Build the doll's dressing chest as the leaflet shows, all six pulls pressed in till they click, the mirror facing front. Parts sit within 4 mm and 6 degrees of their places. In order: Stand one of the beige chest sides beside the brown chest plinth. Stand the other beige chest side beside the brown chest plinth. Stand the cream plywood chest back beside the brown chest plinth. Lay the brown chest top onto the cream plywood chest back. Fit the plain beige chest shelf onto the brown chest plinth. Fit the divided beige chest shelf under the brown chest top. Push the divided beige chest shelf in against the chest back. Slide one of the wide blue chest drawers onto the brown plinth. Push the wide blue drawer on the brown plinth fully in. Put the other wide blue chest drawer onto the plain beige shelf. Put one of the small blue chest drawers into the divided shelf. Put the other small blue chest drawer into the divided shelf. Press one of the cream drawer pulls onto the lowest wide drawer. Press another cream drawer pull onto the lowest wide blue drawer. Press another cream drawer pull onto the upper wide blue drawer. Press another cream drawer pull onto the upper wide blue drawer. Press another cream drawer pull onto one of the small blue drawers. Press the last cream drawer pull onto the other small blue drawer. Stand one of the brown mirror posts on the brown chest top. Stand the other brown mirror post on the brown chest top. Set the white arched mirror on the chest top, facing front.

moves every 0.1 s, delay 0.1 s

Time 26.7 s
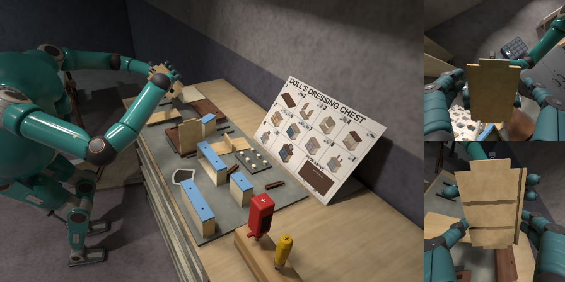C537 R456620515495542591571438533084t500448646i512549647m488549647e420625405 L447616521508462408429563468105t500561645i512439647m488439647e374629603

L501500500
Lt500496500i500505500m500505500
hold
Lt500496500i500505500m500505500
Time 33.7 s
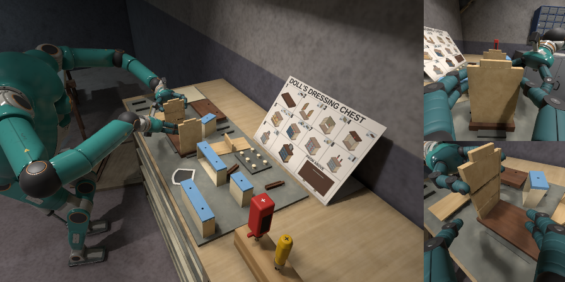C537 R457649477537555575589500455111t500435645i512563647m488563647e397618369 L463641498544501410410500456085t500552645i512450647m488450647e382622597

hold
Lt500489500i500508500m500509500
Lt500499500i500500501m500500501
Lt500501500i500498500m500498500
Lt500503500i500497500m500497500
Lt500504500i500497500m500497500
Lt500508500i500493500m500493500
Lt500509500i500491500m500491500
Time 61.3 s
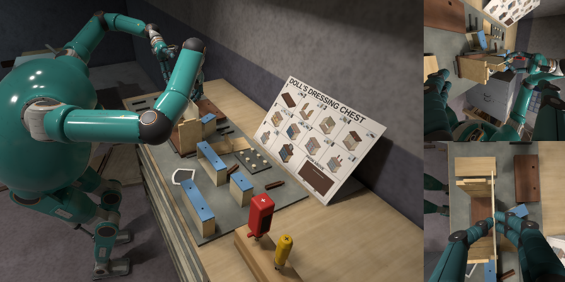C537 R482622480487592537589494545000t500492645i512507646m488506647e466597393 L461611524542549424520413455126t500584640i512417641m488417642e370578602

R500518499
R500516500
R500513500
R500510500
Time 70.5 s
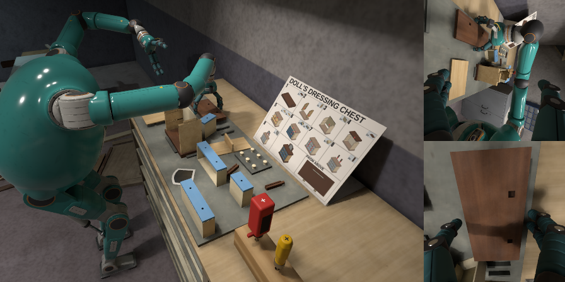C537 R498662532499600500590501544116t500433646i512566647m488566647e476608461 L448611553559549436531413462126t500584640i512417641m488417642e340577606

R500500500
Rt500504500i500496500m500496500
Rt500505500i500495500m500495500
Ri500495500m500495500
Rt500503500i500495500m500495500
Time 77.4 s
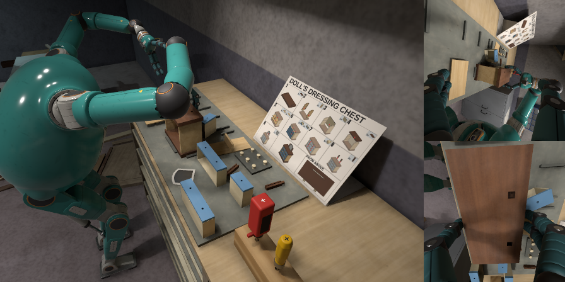C537 R473628476500600499590501544107t500436646i512560647m488560647e478582403 L448611553559549436531413462126t500584640i512417641m488417642e340578606

Rm500505500
hold
hold
hold
R500498500
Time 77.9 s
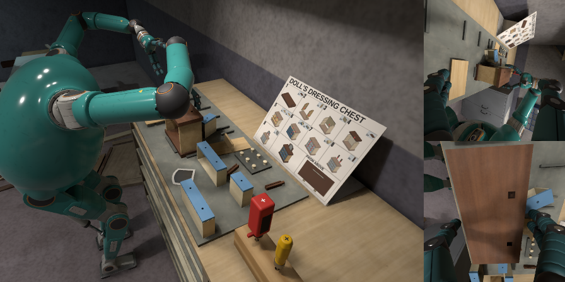C537 R474628476500600499590501544118t500431645i512567647m488567647e478582403 L448611553559549436531413462126t500584640i512417641m488417642e340578606

R500493500
R500487501
R500480501
R500479500
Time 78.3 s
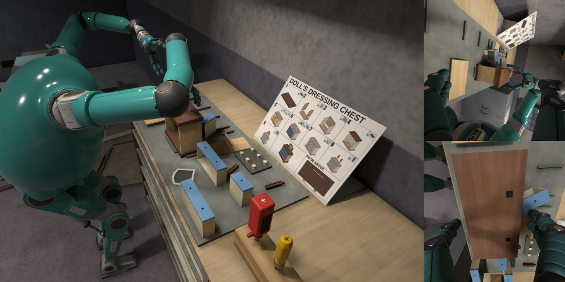C537 R474623476500600499590501544118t500431645i512567647m488567647e477580403 L448611553559549436531413462126t500584640i512417641m488417642e340578606

R500483500
R500490500
R500495500
hold
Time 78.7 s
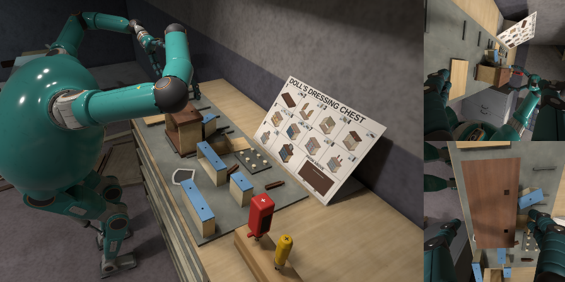C537 R473618476500600499590501544118t500431645i512567647m488567647e477578404 L448611553559549436531413462126t500584640i512417641m488417642e340578606

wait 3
L500500501
L499500502501500500500
L498500504
L497500506502500499500
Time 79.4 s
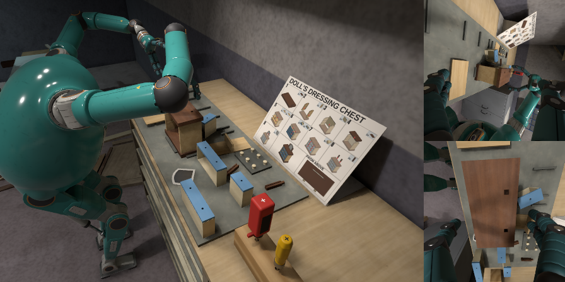C537 R473618476500600499590501544118t500431645i512567647m488567647e477578404 L447611553559550437531413461126t500584640i512417641m488417642e339578606

L497500507502499499500
L496500508503499499500
L496500511503499499500
L495500512503499499500
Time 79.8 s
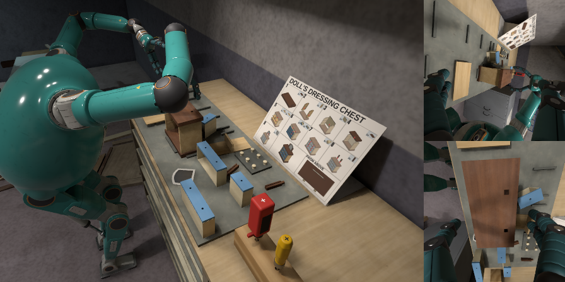C537 R473618476500600499590501544118t500431645i512567647m488567647e477578404 L446611557561551439530414458126t500584640i512417641m488417642e336578606

L494501513504499499500
L493501515504499498500
L493501515504499498500
L492501516504499498500
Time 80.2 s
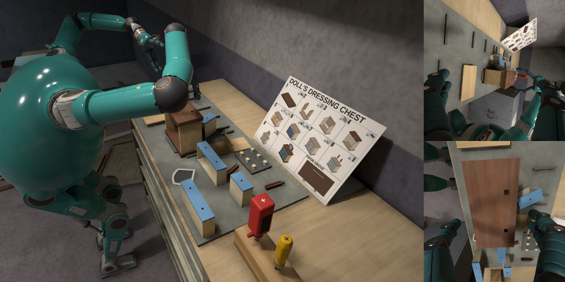C537 R473618476500600499590501544118t500431645i512567647m488567647e477578404 L443611563563553443528416454126t500584640i512417641m488417642e332579606

L491502517504499499500
L491502517503499499500
L491503516503500498500e489509502
L491505516503500498500e489514503
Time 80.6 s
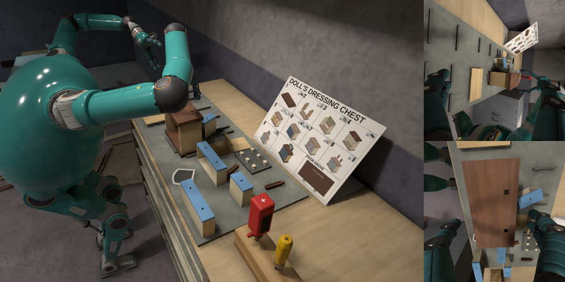C537 R473618476500600499590501544118t500431645i512567647m488567647e477578404 L440612570565554446527418450126t500584640i512417641m488417642e326582606

L491505516503501497500e489517503
L491508516503501497500e489520503
L492511513502501498500e492521503
L493510509502502499500e493520503
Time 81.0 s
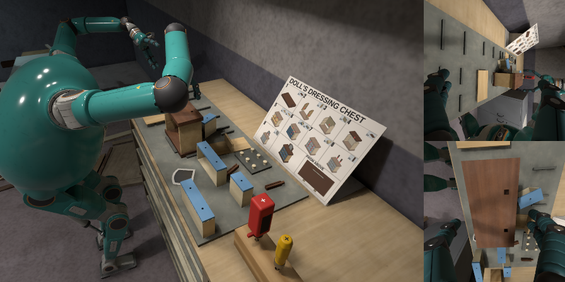C537 R473618476500600499590501544118t500431645i512567647m488567647e477579404 L436615576566554448524419446126t500584640i512417641m488417642e322589607

L495511506502503498500e498523504
L497513503501504498500e499523504
L499513500500505498500e502523504
L501514496501506498500e507525505
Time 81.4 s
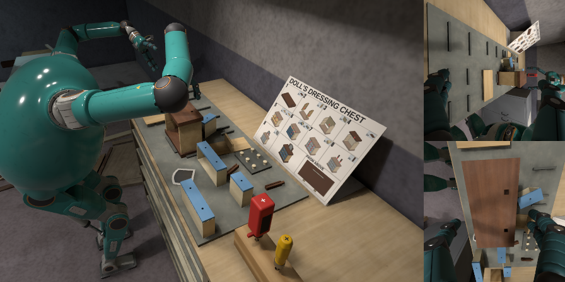C537 R473618476500600499590501544118t500431645i512567647m488567647e477578404 L434620579565553446519419444126t500584640i512417641m488417642e322599608

Re500500499 L504515492501507498500e511526505
L506515488501509498500e515525505
L507516484501510499500e520525505
L509515480501511499500e522524504
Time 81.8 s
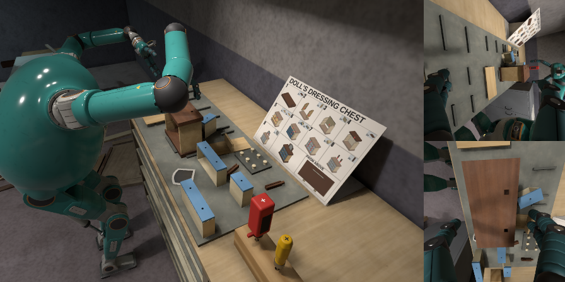C537 R473618476500600499590501544118t500431645i512567647m488567647e477579404 L436626574560552439510420441126t500584640i512417641m488417642e328610611

L510514476502512498500e526520504
Re499498499 L511513472503513498500e529518503
L511513469503514499500e532516503
L511509467505515498500e536511501
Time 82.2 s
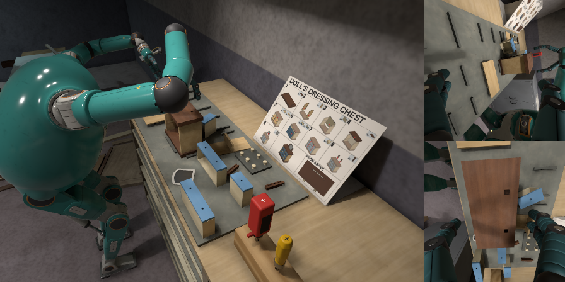C537 R473618476500600499590500544118t500431645i512567647m488567647e477578404 L440632563549553430497421438126t500584640i512417641m488417642e341618612

L510511464506516498500e538510500
L510508463506517498500e540505499
L508509462507518498500e540502498
L507508463509518498500e542498496
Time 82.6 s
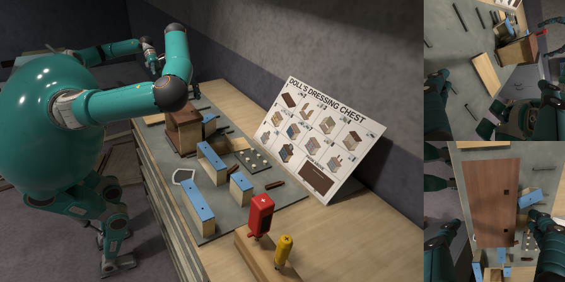C537 R473618476500600499590501544118t500431645i512567647m488567647e477578404 L444637548532558425479427435126t500584640i512417641m488417642e358621611

L505508464510518498500e542494494
L503507465511517498500e541490493
L501507467512517498500e540487491
L500508470513517498500e538485490
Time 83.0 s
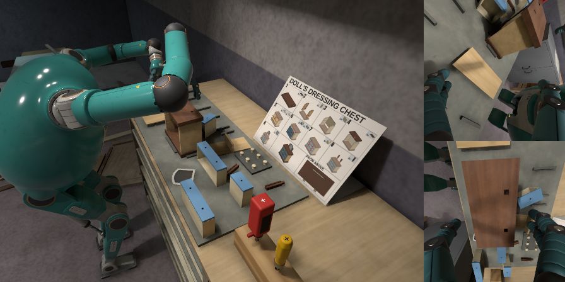C537 R473618476500600499590501544118t500431645i512567647m488567647e477578404 L445640532514568428459438433126t500584640i512417641m488417642e376618608

L500507474513517497500e535482489
L498508477514516497500e533479488
L498507481514515497500e531477486
L498507485515514498500e530476485
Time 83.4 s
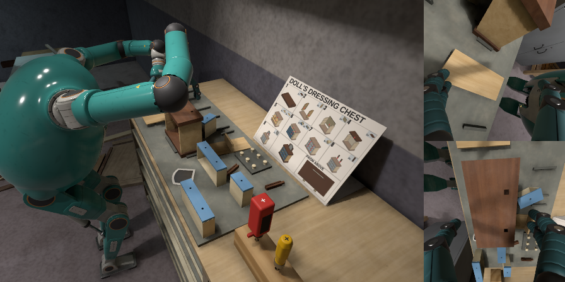C537 R473618476500600499590501544118t500431645i512567647m488567647e477578404 L444644521501581442440454435126t500584640i512417641m488417642e390609603

L498506488515513498500e527475484
L498506491515513497500e524476484
L499504494515512497500e521475484
L499506497515511497500e518476485
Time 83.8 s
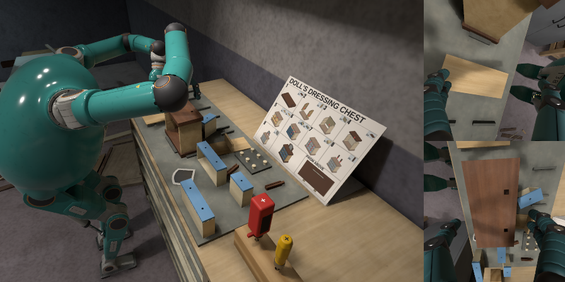C537 R473618476500600499590501544118t500431645i512567647m488567647e477578404 L444647517494592461426470440126t500584640i512417641m488417642e401599596

L501503499514510497500e516475484
L500503501513508498500e514478484
L501501502512507497500e511480486
L501502503512507497500e510481486
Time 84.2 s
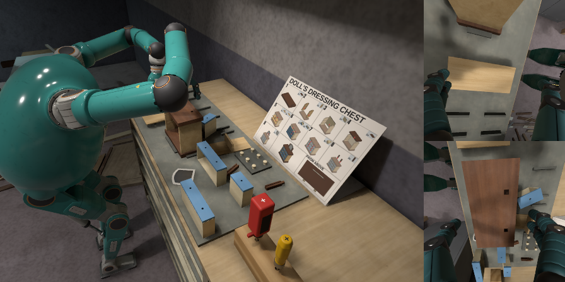C537 R473618476500600499590501544118t500431645i512567647m488567647e477578404 L444649517494598482417485446126t500584640i512417641m488417642e407589590

L502500504511506498500e508480487
L502499504510505498500e507483488
L502499504509504498500e505488491
L501499504507504499500e504488491
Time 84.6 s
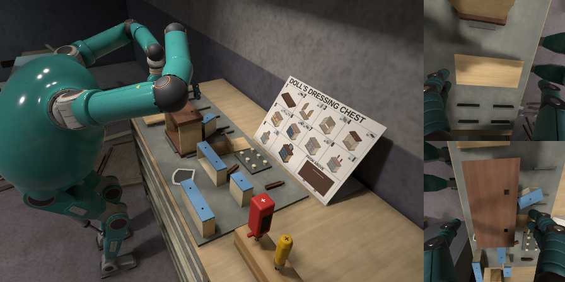C537 R473618476500600499590501544118t500431645i512567647m488567647e477578404 L444649519497600498412496452126t500584640i512417641m488417642e410582585

L501500504506503499500e503489492
L502499503504502499500e502492494
L501499502503501499500
hold
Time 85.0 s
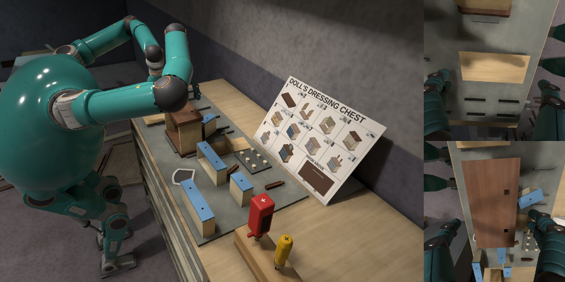C537 R473618476500600499590501544118t500431645i512567647m488567647e477578404 L445648521498600506411501455126t500584640i512417641m488417642e410578582

hold
L500501500i500499500
L500505500t500508494i500491494m500491494
L500510500t500503497i500496497m500496497
